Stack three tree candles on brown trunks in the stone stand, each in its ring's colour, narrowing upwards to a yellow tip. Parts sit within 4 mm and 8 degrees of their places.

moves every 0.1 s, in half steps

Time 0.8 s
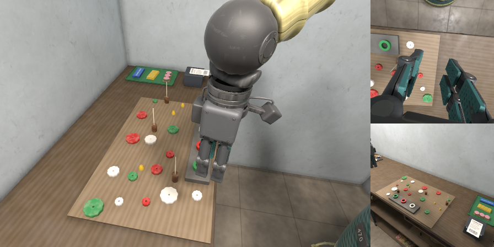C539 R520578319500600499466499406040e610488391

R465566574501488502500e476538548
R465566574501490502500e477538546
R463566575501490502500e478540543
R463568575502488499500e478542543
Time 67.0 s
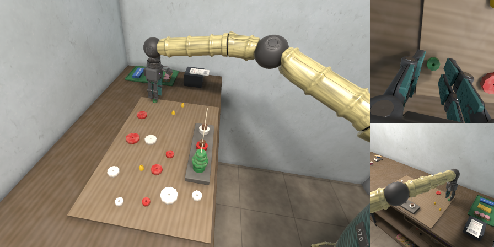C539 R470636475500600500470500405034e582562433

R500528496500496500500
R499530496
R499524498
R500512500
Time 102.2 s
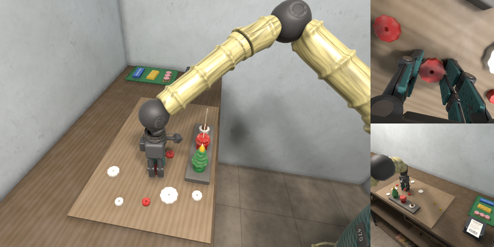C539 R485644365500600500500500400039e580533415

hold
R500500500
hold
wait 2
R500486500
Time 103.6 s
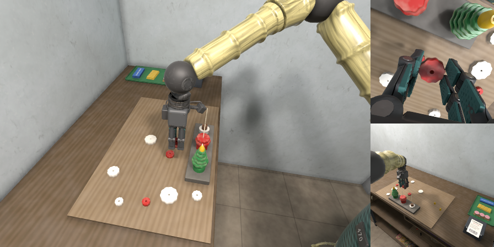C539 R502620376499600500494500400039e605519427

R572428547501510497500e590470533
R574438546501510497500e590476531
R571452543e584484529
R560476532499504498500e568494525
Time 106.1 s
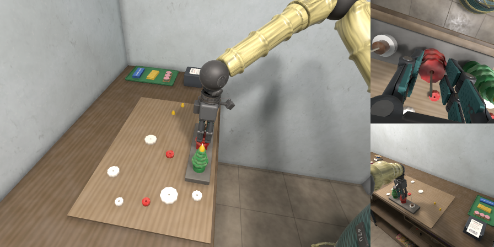C539 R527624390500600500486500401039e626520439

R500500500500502500512
hold
hold
hold
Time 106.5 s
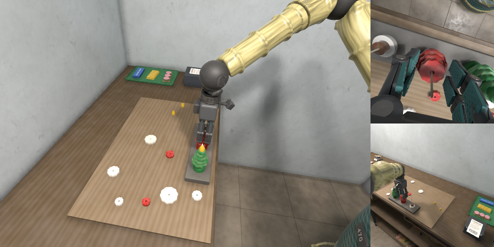C539 R527624390500600500485500401051e626520439

R497494499
R496482500
R479472502
R455468505e472500489
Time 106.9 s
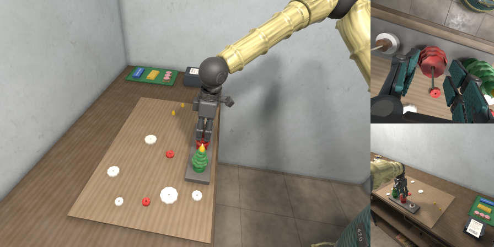C539 R525621390500600500485500401051e626518438

R434474502499500498492e457502483
R432484497499502498500e448502477
R439500487500504500500e447504476
R448522482501506502500e446508476
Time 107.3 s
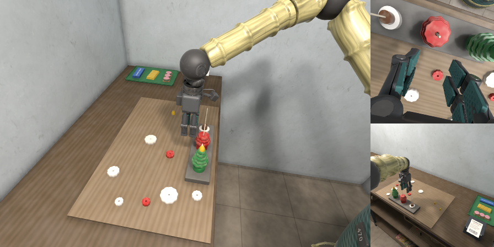C539 R511617390501600500483500401051e615519434

R448548477501510502500e439518477
R444568477501512502500e432526475
R449570479501512502500e437528475
R464556484501508502500e452524482
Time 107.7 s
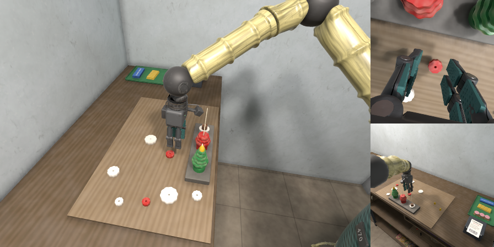C539 R500630385501600500475500403043e601524428

R479538489501506502500
R487524494
R492512497498502501500
hold
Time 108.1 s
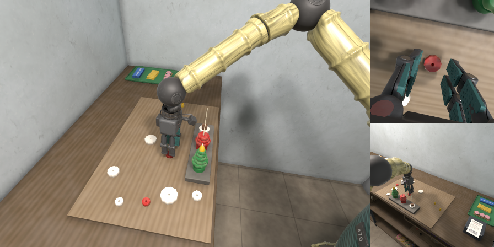C539 R496636384500600500472500404043e596527426

hold
hold
hold
R499510498
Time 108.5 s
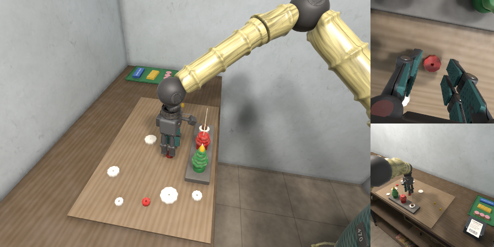C539 R496636383500600499472500404043e596527426

R499520498502502499500
R499528498
R499530498
R500524500
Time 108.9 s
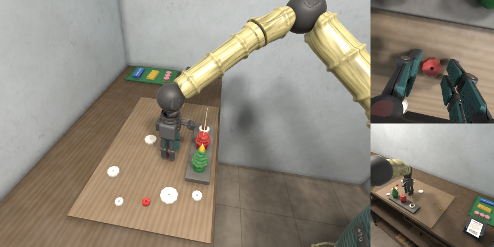C539 R496642383501600500472500404043e593529425

R500514500
hold
hold
R500498500501500502483
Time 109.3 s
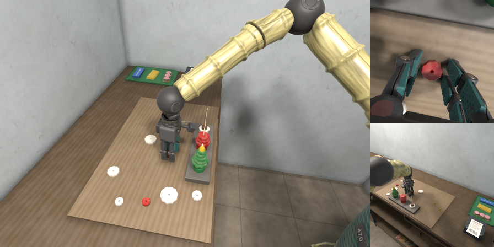C539 R496643383501600500472500404043e593529425

Re503506507
hold
hold
hold
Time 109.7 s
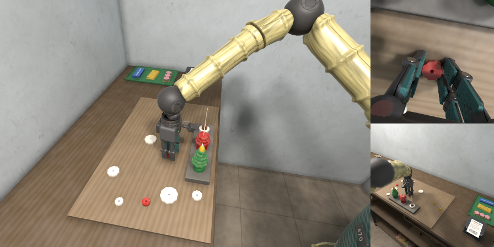C539 R496643383500600501472500404031e593530426

R501500497500500500492
hold
R500500500
hold
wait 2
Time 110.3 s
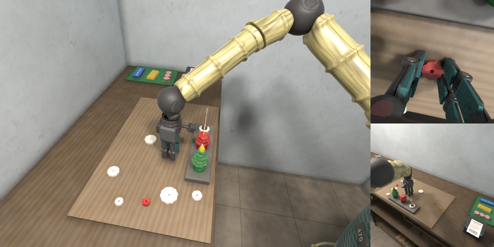C539 R496643383500600501472500404031e593530426

R500486500
R502470499500498500500
R506442500500496500500
R512418504499496498500e536468505
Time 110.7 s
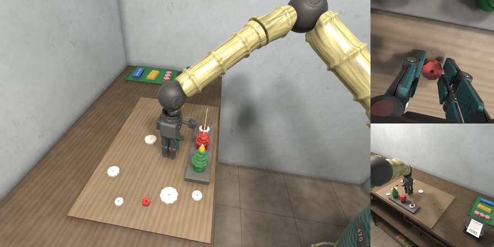C539 R496637383500600500473500404031e596527426

R527404509499494498500e553466514
R542404514500492500500e565462517
R556408517500490500500e575464522
R566414519499490498500e580468524
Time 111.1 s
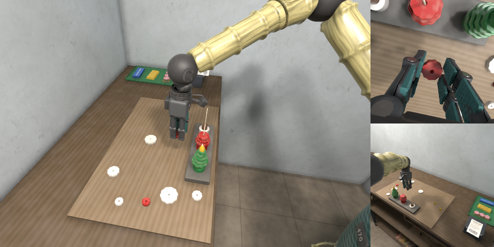C539 R503619386499600500477500403031e610519430

R576432518499490498500e584474527
R581450515501492497500e584480527
R573474510501496497500e567490523
R555492504499496498500e549498520
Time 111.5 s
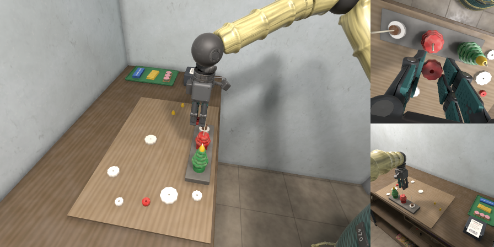C539 R519606389499600500484500401031e627515436

R535502501e529500512
R520502501e516500507
R511502500e508500503
Re503500501
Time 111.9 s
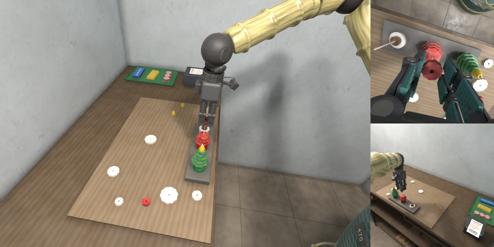C539 R526605390500600500485500401031e632515438

R499500498
hold
R499500498
R500506500
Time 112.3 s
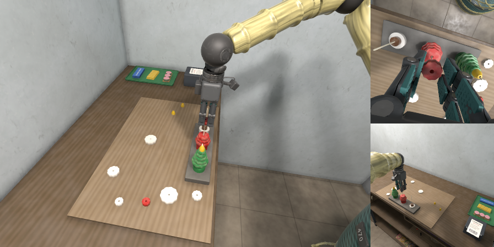C539 R526606390500600500485500401031e632515437

R500514500
R500524500
R501530497
R501538497e490514506
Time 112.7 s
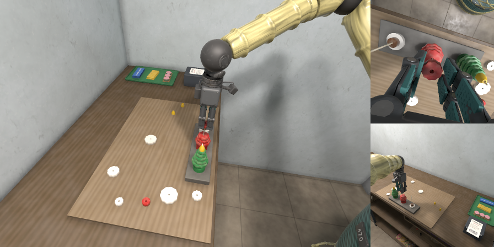C539 R527610390500600500485500401031e630516438

R500546500e486516508
R500542500e487514505
R500530500e491510504
R499518498e494506502
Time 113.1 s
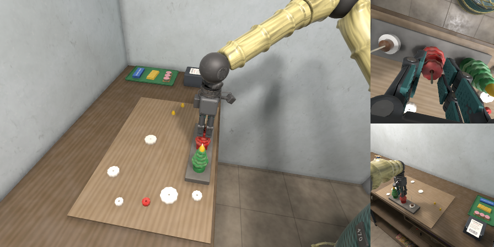C539 R527619390500600500485500401031e627519439

R499510498e496504501
R500506500e498502501
hold
hold
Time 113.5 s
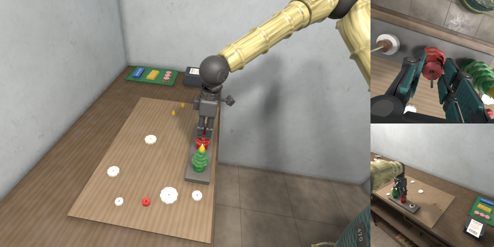C539 R526621390500600500485500401031e627519439

hold
R501500497502500499512
hold
R499500498500500500500
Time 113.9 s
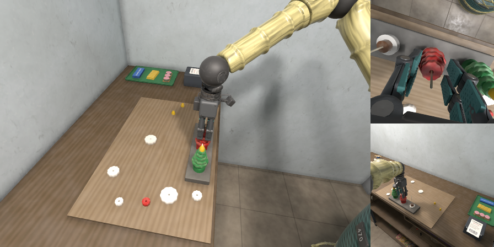C539 R527621390500600500485500401043e627519439

hold
R500492500
R497480499
R486472501
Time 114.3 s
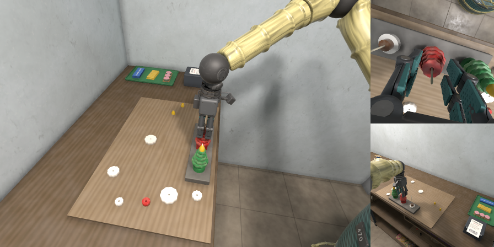C539 R526618390500600500485500401043e627518438

R463472504e482498492
R447480495500500500491e462502485
R439498477e444500473
R438512451500496500500e430502463
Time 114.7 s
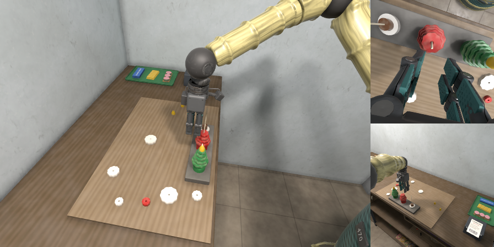C539 R515615387501600500485500401034e620518435

R437522428501492502500e419504457
R441532416501488502500e415508454
R446534412501486502500e416512451
R448534411500486500500e420516450
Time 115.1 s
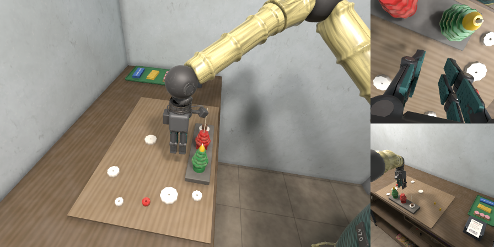C539 R502622369500600501494501400034e602519425

R447534409500484500500e421518447
R447536409499484503500e425522446
R449536408499484503500e427524445
R450536412498486501500e428526442
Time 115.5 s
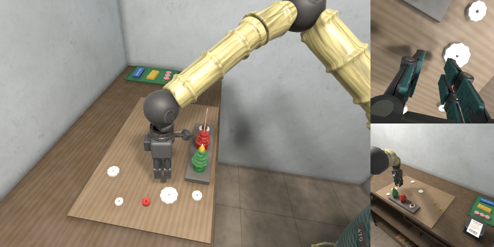C539 R492629352500600500505500400034e584524412

R449534415500486500500e432528443
R458528426501488502500e445526448
R470520445499490503500
R480512465499494503500
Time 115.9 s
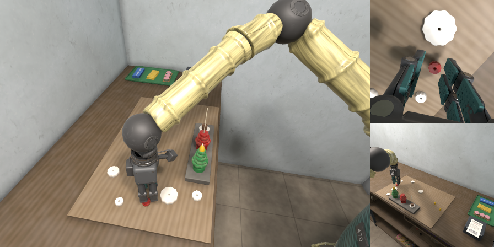C539 R482635335500600500514500401034e572530401

R488508479500496500500
R494504490500498500500
R498502494
hold
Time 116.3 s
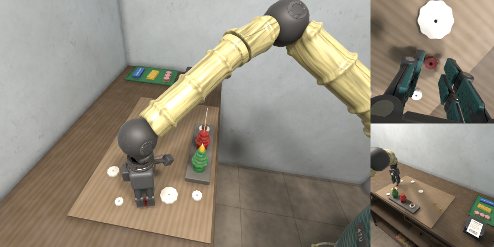C539 R481636333500600500515500401034e570531398

hold
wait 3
R501500502
hold
hold
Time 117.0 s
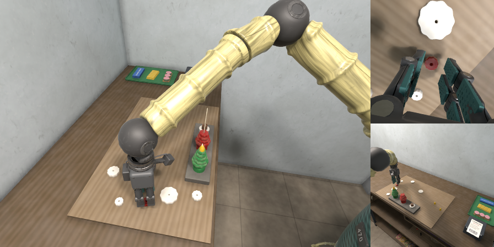C539 R481636334500600500515500401034e570531399

hold
R500508500
R501520502
R501528502
R500530500e491518506
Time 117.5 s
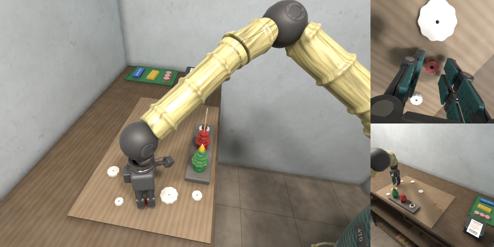C539 R481640334500600500515500401034e569532398

R500524500
R500514500
R500506500
hold
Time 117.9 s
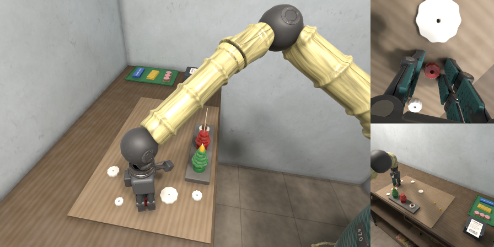C539 R481643334500600500515500401034e568534399

R500500500
R500498500500500500484
hold
hold
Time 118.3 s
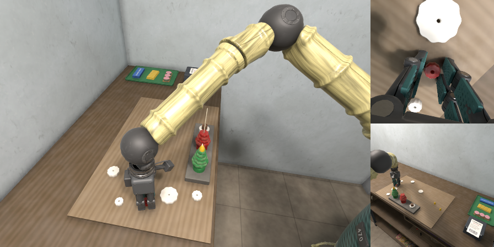C539 R481644334500600500516500401028e568534399

hold
hold
R502500499500500500491
hold
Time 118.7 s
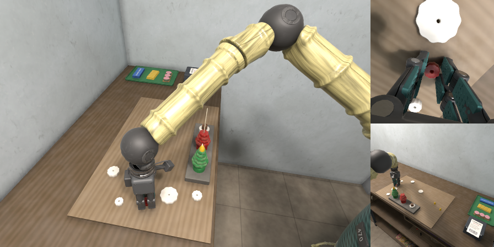C539 R481643334500600500515500401024e568534399

hold
hold
R500488500
R503474501
R513454516
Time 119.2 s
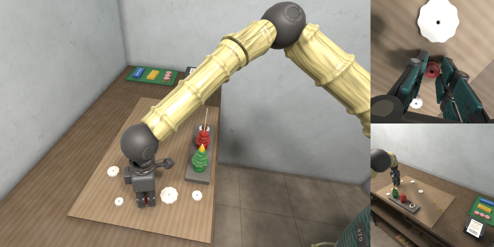C539 R482640335500600500515500401024e569533399

R528438532500502500500e543468533
R541432550498506501500e558462548
R550434562500510500500e568458553
R554438567499514498500e574460551
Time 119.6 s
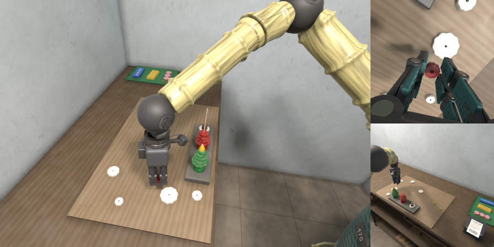C539 R491626346499600500510500401024e581524408

R556442566499516498500e575464548
R555440569501516497500e578464547
R556442571501516497500e578468545
R558446572501516497500e582472545
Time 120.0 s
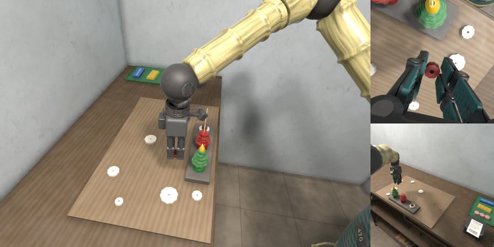C539 R503613361500600500498500400024e598517419

R559452574500516500500e585478546
R562462577500512500500e585486548
R566472580501510497500e584494549
R562484577501508497500e580502546
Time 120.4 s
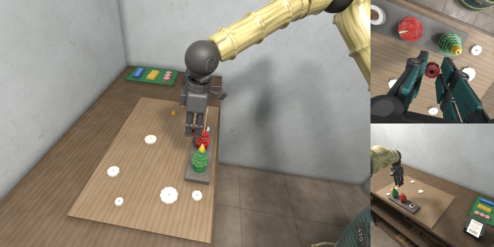C539 R517606377499600500489500401024e617513429

R558492572501508497500e575506544
R547498559e559508535
R534500543502504499500e542506524
R520504524
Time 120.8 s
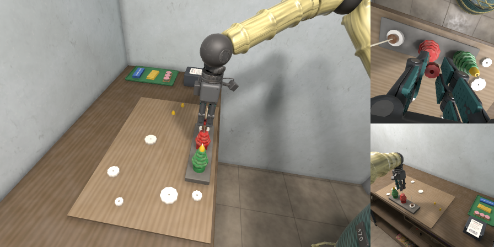C539 R526605389500600500486500401024e630515437

R511500513
R505500507
hold
hold
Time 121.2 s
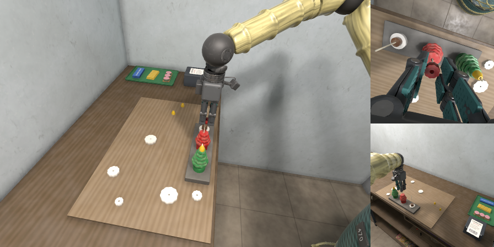C539 R527606390500600500486500401024e632515438

hold
hold
hold
R499508498
R499518498500502500500
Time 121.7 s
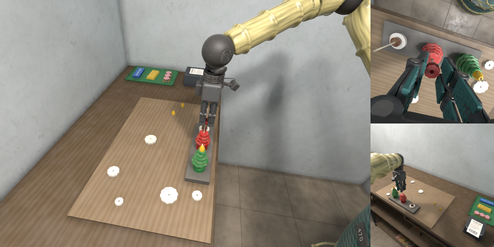C539 R527607390500600500485500401024e632515438

R500530500
R500538500
R499538498
R499534498e490516508
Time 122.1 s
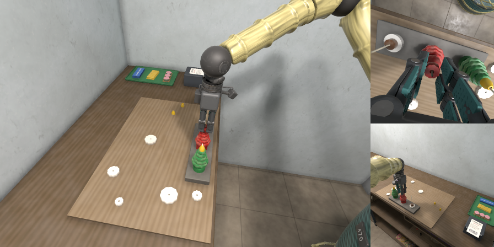C539 R527614390500600500485500401024e629517438

R500526500
R500516500
hold
R501500497
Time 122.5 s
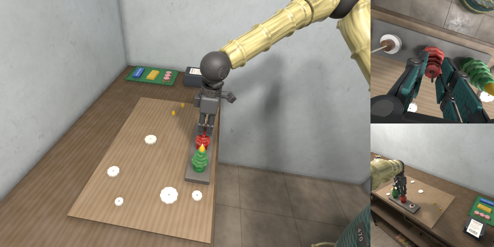C539 R527617390500600500485500401024e628519439

hold
hold
R500500500500500500512
hold
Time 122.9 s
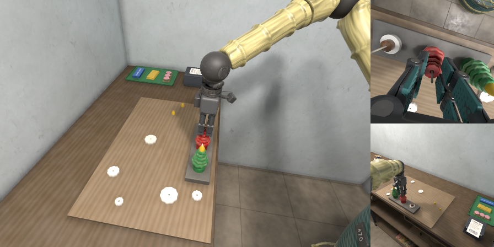C539 R527618390500600500485500401027e628519439

hold
hold
R500498500
R497488499
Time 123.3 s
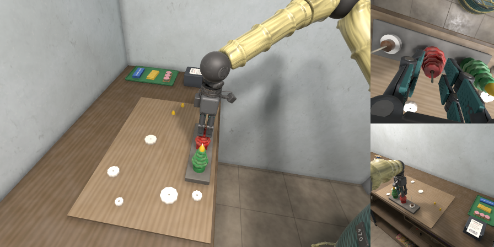C539 R527617390500600500485500401036e628519439

R491476499
R469470504
R445470509500500500493
R433480516e459508488
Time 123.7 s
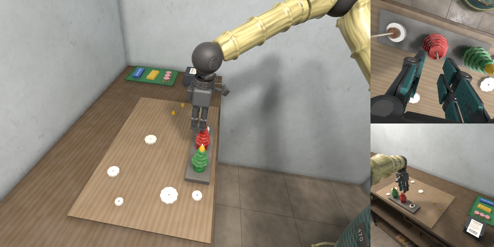C539 R520612391500600500485500401030e625517437

R436492527e462518496
R446512554
R452526575
R462538588
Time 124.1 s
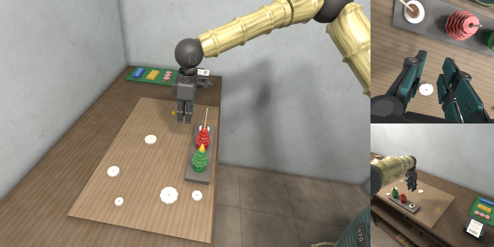C539 R507614404501600500485500401029e618522437

R473544595e494544528
R477544595
R478546597
R477546595
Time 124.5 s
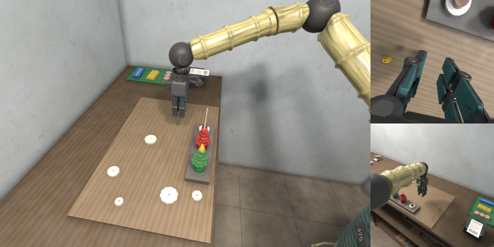C539 R502624425501600499485500401029e615531442

R477544595e491544521
R478544592e488546520
R480542587e487542516
R486532568
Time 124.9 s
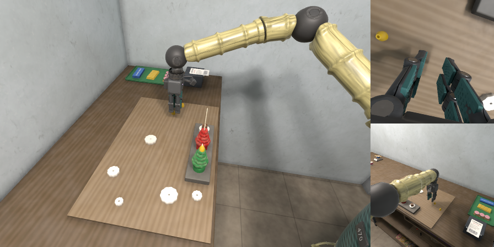C539 R497633444501600499485499401029e612541446

R489522547
R494512528
R496506517
hold
